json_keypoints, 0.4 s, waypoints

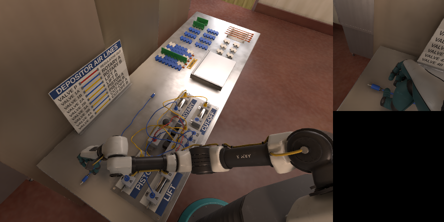R 620 -423 899, 31 29 -91, 68 -74 -1, 11, tips 18 29 106, 17 66 108, 6 43 74, -10 40 66, -22 39 60. Base. Camera 425 -109 1688, -21 -55 -81, -96 26 7
{"arm": {"points": [582.9, -458.4, 1007.5, 609.5, -412.0, 898.9, 630.3, -434.7, 898.7], "thumb": [17.8, 28.7, 106.1], "index": [17.4, 65.7, 107.8], "middle": [6.4, 43.1, 73.9], "ring": [-10.1, 39.9, 66.2], "little": [-21.6, 38.9, 59.6]}, "base": [0.0, 0.0, 0.000]}

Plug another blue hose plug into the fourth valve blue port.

{"arm": {"points": [583.5, -455.3, 987.2, 609.5, -411.4, 877.5, 630.2, -434.2, 877.6], "thumb": [17.8, 28.2, 106.2], "index": [17.5, 65.5, 107.9], "middle": [6.4, 43.2, 74.1], "ring": [-9.8, 39.8, 65.4], "little": [-21.0, 38.6, 59.2]}, "base": [0.0, -0.1, 0.000]}
